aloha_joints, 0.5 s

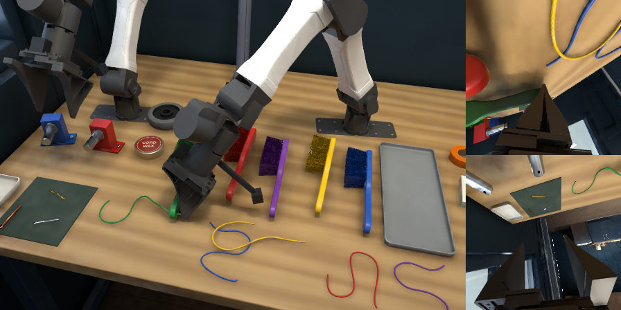R joints -10 -39 128 45 91 1, 301 -343 1022, 70 -14 -70, 20 98 1, 75. L joints 47 29 101 10 81 -49, 411 -70 868, 32 -57 -76, 91 -3 40, 0. Camera 930 80 1474, -76 -9 -65, -11 99 0
[0.823, 0.500, 1.766, 0.178, 1.412, -0.854, 0.00, -0.171, -0.673, 2.233, 0.782, 1.584, 0.026, 1.00]

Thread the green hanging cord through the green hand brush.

[0.800, 0.455, 1.816, 0.192, 1.402, -0.876, 0.00, -0.171, -0.673, 2.233, 0.782, 1.584, 0.026, 1.00]
